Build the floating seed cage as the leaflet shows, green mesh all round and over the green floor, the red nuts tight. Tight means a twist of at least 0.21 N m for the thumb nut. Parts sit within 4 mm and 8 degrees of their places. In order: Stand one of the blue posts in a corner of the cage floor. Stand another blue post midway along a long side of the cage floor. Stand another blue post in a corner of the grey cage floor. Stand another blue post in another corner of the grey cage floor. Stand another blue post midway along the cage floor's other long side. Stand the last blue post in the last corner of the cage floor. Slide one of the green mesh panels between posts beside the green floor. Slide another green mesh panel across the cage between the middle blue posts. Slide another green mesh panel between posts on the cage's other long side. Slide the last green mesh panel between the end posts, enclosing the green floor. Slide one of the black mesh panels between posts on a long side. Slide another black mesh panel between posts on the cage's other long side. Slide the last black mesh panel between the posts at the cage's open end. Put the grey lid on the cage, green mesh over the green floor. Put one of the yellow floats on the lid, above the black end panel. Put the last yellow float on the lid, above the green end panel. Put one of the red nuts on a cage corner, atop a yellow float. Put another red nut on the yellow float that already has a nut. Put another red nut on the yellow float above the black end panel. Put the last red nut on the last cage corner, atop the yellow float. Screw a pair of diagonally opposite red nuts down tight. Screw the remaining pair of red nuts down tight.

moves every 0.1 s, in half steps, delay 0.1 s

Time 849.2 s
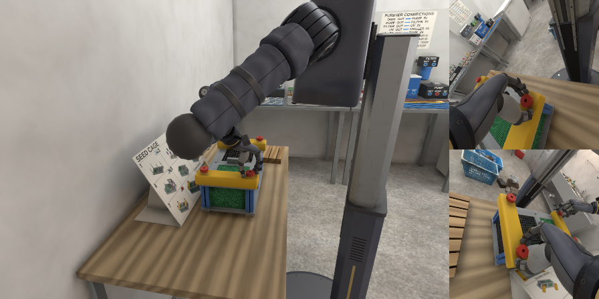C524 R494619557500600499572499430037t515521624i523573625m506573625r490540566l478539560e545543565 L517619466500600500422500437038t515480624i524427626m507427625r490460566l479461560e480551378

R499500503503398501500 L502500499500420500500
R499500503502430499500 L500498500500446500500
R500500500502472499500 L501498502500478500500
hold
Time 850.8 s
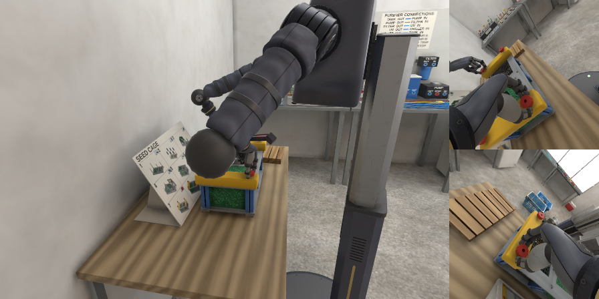C524 R494618558500600500600500494026t515525625i523566626m506566626r490540566l478539560e539540561 L517618466500600500467500406027t515476625i524434626m507435626r490460566l479461560e490555367

Rt500510498i500497499m500497498r500500498l501500498 Lt501491499i499504499m500502499r500500499l500500499
Rt501514497i500495498m500496497r500500497 Lr500500497l500500497
Rm500495498r500500497l501500497 Lt501491498i499504499m499503498l501500497
Ri499494498m500494498r500500497 Li500505499m499504498r500500497
Ri499494499r500500497l501500498 Lr500500497l501499498
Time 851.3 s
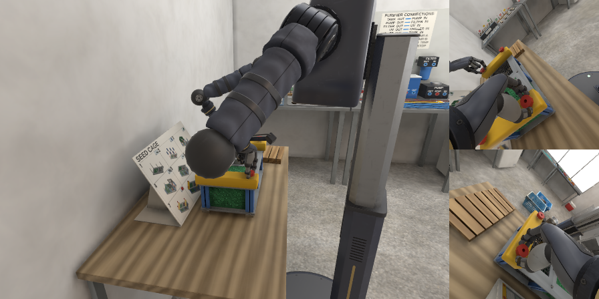C524 R494619558500600500600500493024t516527624i524565625m506566625r490540563l479539557e539540561 L517618465500600500467500406025t515474625i523434626m506435625r490460564l479461557e490555367

Rr500500497l500500498 Lr500500497l500500498
Lt500491498r500500497l500500498
R503500501500516500500r500501497l500500498 L500500500500514500500r500500497l500500498
R503500501500558500500 L500500500500546500500i499506498l500499498
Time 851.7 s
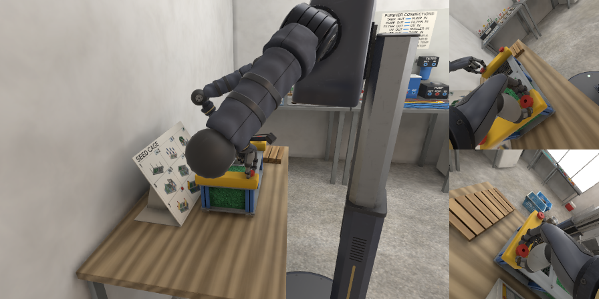C524 R494619558500600500600500493024t516527624i524565625m507566625r490540560l479539555e539540561 L517618465500600500467500406024t515474624i524435626m506436625r490460560l479460555e490555367

R500500500500592500500r500501498l500501498 L501500502500572500500r500499498l500499498
R500500500500604500500e533510525 L501500502500582500500t501490498l500499498
R500500500498606501500r499501498 L500500500500584500500t501489497i499507498m500504499r500499499
R500500500498606501500l500501499 L500500500500584500500r499499499l500499499
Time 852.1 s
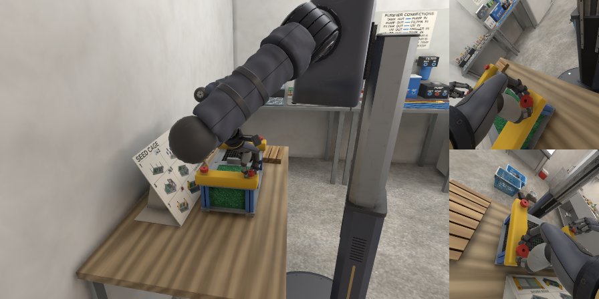C524 R494619558500600501579500439024t515526624i524565625m507566625r490541557l479540552e543542564 L517619466500600500428500431024t515474624i524435625m506436625r490459558l479459552e480550377

R500500500500604500500e581512548 L500500500500584500500t500489497
R500500500500604500500t502512497r500502499l500501499 L500500500498584501500r500499499
R501500502498606501500 L500500500498584501500
R501500502499606503500 L500500500498584501500
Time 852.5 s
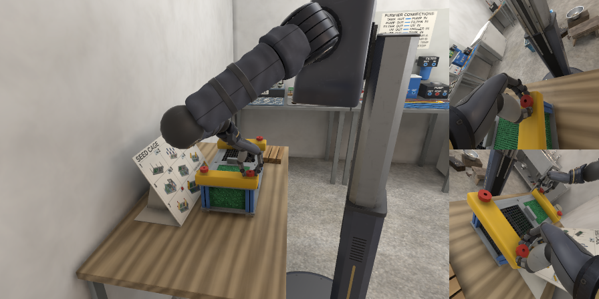C524 R494619558501600500512500401024t515526624i524565625m507566625r490542556l478541551e560545574 L517619465500600501401500487024t515474624i524435625m506436625r490459557l478458551e473549393

R501500502501602502500e596494533 L498500501498582501500r499498499
R501500502500596500500 L498500501498576501500
R499502503500590500500 L498500501500570500500
R501502502500582500500 L498500501500564500500
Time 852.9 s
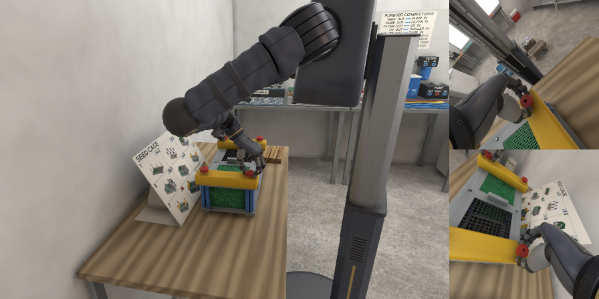C524 R494619558500600500440500420024t515527624i524565626m507566625r490543556l478542551e580545581 L517619465500600500411500546023t515474624i524434625m506436625r490457556l478458551e471549410

R500502500501574502500e543502505 L498500501499560503500
R500502500502570499500e541530488 L498500501499558503500
R500502500500574500500t503512497e542560467 L499500503500558500500
R499502498500580500500e539584446 L499500503500560500500
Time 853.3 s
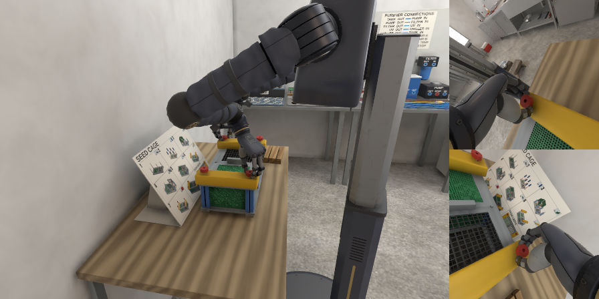C524 R494619557500600500406500466024t515527624i524565626m507566625r490543556l478542551e590546581 L517619465500600500441500581023t515473624i524434625m506436625r489457556l478458551e471548422

R500502500502586499500e528596427 L499500503501566502500
R499502503502596499500 L499500503501574502500
R499502503500604500500 L499500503501580502500
R499502503502608499500 L499500503501584502500e509476556
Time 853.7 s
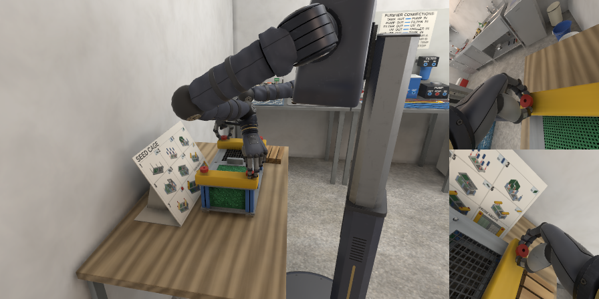C524 R494619557500600499405500530024t516527624i524565626m507566625r490543556l478542551e596565568 L517619465500600500488500599023t515473624i524434625m506435625r489457556l478458551e473546433

R499502503501608497500 L499500503501584502500
R499502503501606497500 L499500503500584500500
R501502502502606499500 L500500504500584500500
R501502502502606499500e411518424 L500502504501584502500
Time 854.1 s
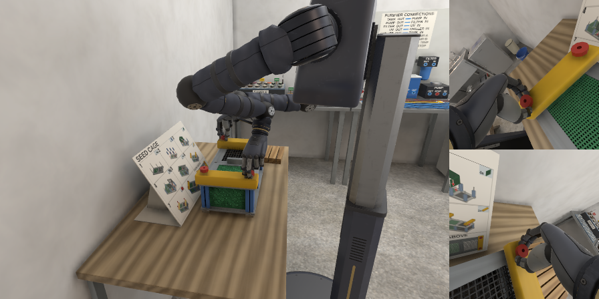C524 R494619558499600499455501590024t516526624i524565625m507565625r490543556l478542551e585579548 L517619465500600500549500587023t514473624i524434625m506435625r489457556l478458551e475541444

R500502500501588497500e421500451 L500500504501570502500e506484524
R500502500501548497500 L500500504502538499500
hold
hold
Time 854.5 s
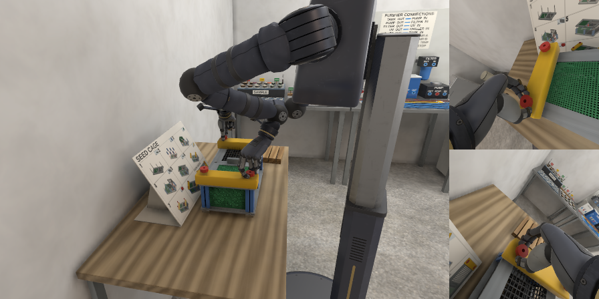C524 R494619557500600500515500599024t516526624i524565625m507566625r490543556l478542551e571581537 L517619465500600500584500554023t514473624i524435625m506435625r489457556l478458551e476537449

L501500502500500500500
hold
hold
hold
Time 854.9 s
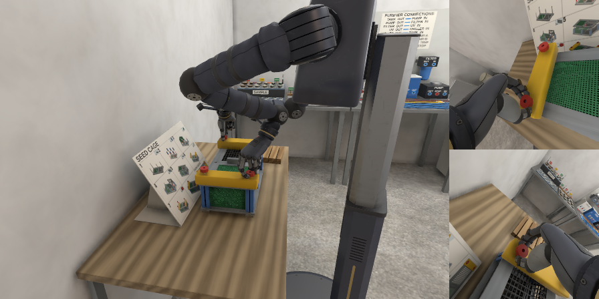C524 R494619557500600500515500599024t516526624i524565625m507566625r490543556l478542551e570581537 L517619465500600499585501553023t513474624i524435625m506436625r489457556l478458551e476537449

L500500500500500500500
hold
hold
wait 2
R501502502500498500500t501507499i499497499m500497499 L502500504502494499500t501494499i499504499m500502499
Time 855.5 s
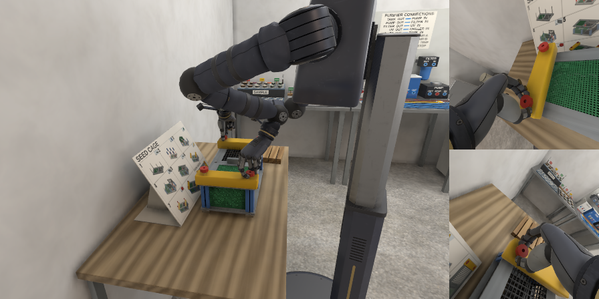C524 R494619557500600500515500599024t516526624i524565625m507566625r490543556l478542551e570581537 L517619465500600499585501553023t514474624i524435625m506436625r489457556l478458551e476537449

R501502502500494500500t500501500i500499500m500499500 L502500504502490499500t500499500i500501500m500501500
R501502502500490500500t500499500i500502500m500501500 L502500504502490499500t500502500i500499500m500499500
R501502502500486500500t500498500i500503500m500503500 L502500504500484500500t501503500i500497500m500498500
R500502500500470500500t499497500i500504500m500504500 L502502504500450500500t501504500i500496500m500497500
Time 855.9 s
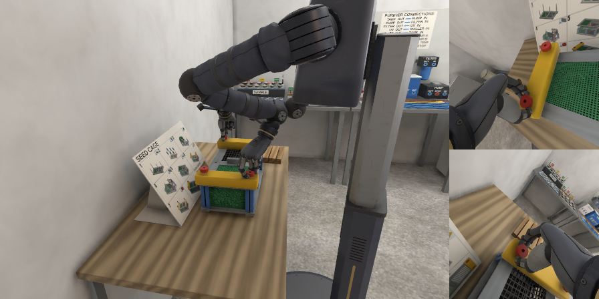C524 R494619558500600500511500599026t517525625i524565626m507566625r490543556l478542551e572581538 L517619465500600500582500558026t513475624i524434625m506434625r489457556l478458551e476537449

R500502500500450500500t499495500i500507500m500506500r500499502l500499501 L501502502500414500500t501504500i500494500m500494500r500501502l500501501
R500502500500440500500t498495500i500507500m500505500r500498504l500499504 L500500500500396500500t501502500m500494500r500502504l500502504
R500502500500440500500t498495500i500506500r500496505l500499503 L500500500502394499500i499496500m500494500r501504505l501503504
R500502500500440500500i499504500r500498506l501499505e549480551 L500502500502394499500i499499500m501497500r500501505l501501505
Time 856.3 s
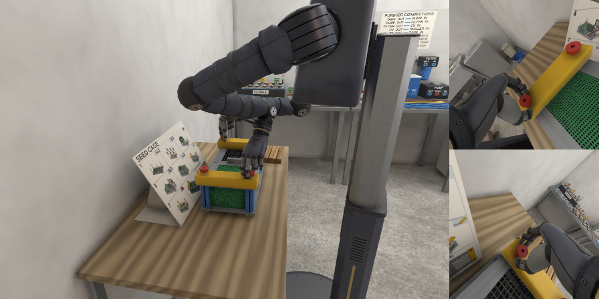C524 R494619558500600500479500598036t516521624i524572625m507572625r490542558l478541552e579580544 L517619466499600500539500592036t514479624i524428625m506428625r490458558l478459552e475543441

R499502498500438500500t498498500r500500504 L499502498499396498500m501500500r500500504
R500502500498438501500r500501503l500500503 L499500498499396498500r500499503l500499503
R502502499498440501500t499502500m500499500r500500503l501499503 L500500500502396499500m500501500r500500502l500500502
R502502499500440500500t500508499i500497499m499497499r500500501l501499501 L500500500502396499500r500500502
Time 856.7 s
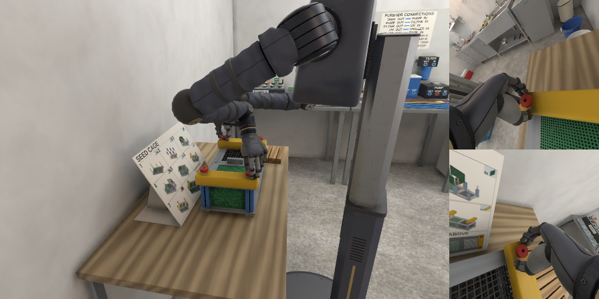C524 R494619558500600500438500579041t516518624i523576625m507573625r490541564l478540557e589575554 L517619465500600500461500592038t514479624i523427625m507426625r490459563l478460558e473549427

R500502500500440500500t500512498i500494499m499495499r500500497l501500498 L500500500502394499500
R500500500501440502500t500511498r500500497 L500500500500394500500l501500501e500506401
R500500500499444503500i500496500r500500497l501500497 L498500501500404500500m500501500r500501501
R498500501498464501500t499503500m500498500r500500497l500500498 L498500501502440499500
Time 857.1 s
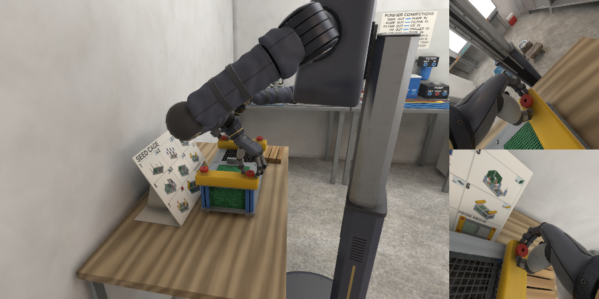C524 R494619558500600501410500544028t516527623i523571624m506568624r490540563l479539557e595568564 L517619465500600500406500535037t515479624i523427625m507426625r490459565l478461559e473552406

Rt499501500i500499500m501499500l500500498
Rt498497501i501502501m501501501r500501498l500501498
Rt498496501r500501500l500501500
Rr500500503l500500502
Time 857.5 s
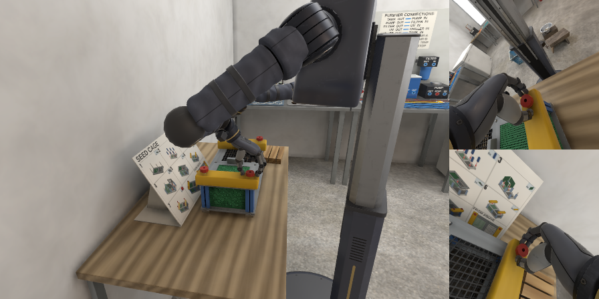C524 R494619558500600500404500530028t516527624i523570625m506568625r490540560l479540554e596565568 L517619466500600500400500509037t515479624i523427625m507427625r490460566l479461560e474552398

Rt499500500i500499500m500499500r500500504l500499503
Rt500502500m500498500l500499503 Lt500497500i500504500m500504500
Rt500507499i499496499m500496499l500500501 Lt500496500i500505500m500505500
Rt500511498i499494499m500495499r500500498l500501498 Lt500496500i500505500m500505500
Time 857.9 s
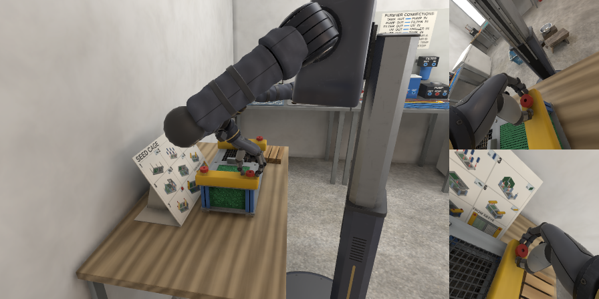C524 R494619558500600500405500530030t515525624i524571625m507568625r490541563l478539557e596565568 L517619466500600500400500510035t515478624i523428625m507428625r490460566l479461560e474552398

Rt500511497m499495498l501501498 Lt500497500i500505500m500505500
Ri500496499m499494498r500500497l501501498 Lt500497500i500505500m500505500
Ri500496499r500500497l501501498 Lt500501500i500503500m500505500
Rl500500498 Lt500499500m500501500
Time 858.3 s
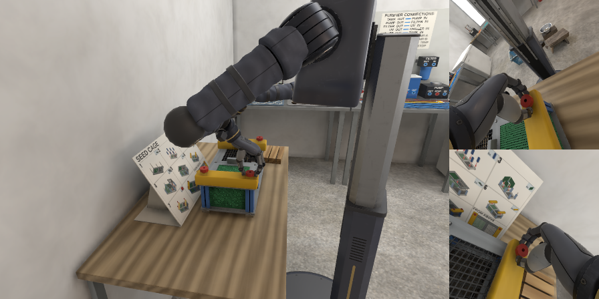C524 R494619558500600500404500530025t515527624i523568625m506567625r490541561l479540555e596565568 L517619466500600500400500510026t515475624i523433626m507434625r490460566l479461560e474552398

Rr500501497l500500498 Lt501494499i500503499m500502499r500499499l500500499
Rl500500498 Lt501489498i500505498m499503498r500500497l500500497
Lt501492498i500504498
Rr499501498l500501499 Li499504499r500500497l501500497
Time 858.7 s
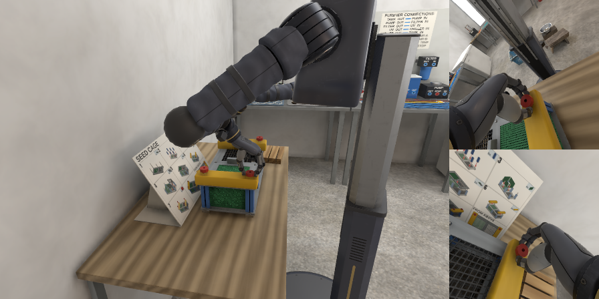C524 R494619558500600500404500530025t515527624i524568625m506567625r491541558l479541552e596565568 L517619466500600500400500510024t515474624i524434625m506435625r490460565l479461558e474552398

Lt501494499m500503499r500500497
Lr500500497l501499498
Lr500500497l500500498
R500500500500504500500 L500500500500506500500
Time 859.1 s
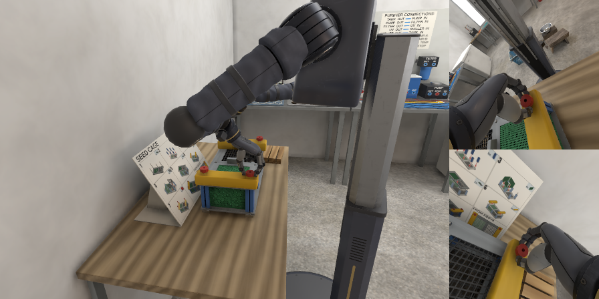C524 R494619558500600500404500530025t515527624i524568625m506566625r490542556l478542551e596565568 L517619466500600500400500510024t515474624i523434625m506435625r490460561l479460555e474552398

R500500500500528500500e493516483 L500500500501542502500r500499497l500500498
R500500500500554500500 L500502500499582503500
R498500501500566500500 L500502500498598501500
R498500501500568500500 L500502500498602501500t500493498i500505499r499499499l500499499
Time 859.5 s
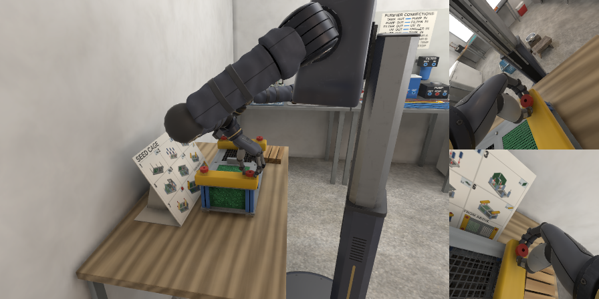C524 R494619558500600499413500549024t514528624i524568625m506566625r490542556l478542551e595568564 L517619466500600501409499540024t515474624i523434625m506436625r490459558l479460553e473551407

R498500501502570499500t503510498i499496499r500501500 L497502499500602500500t499492498m500503499e502484591
R497500499502570499500 L497502499500602500500t499491498i500506499r500499499l500499499
R497500499502568499500 L498502501501602502500m500504499r500499499l500499499
R498500501502568499500e446520452 L498502501501602502500t500490497i499507498m500505498
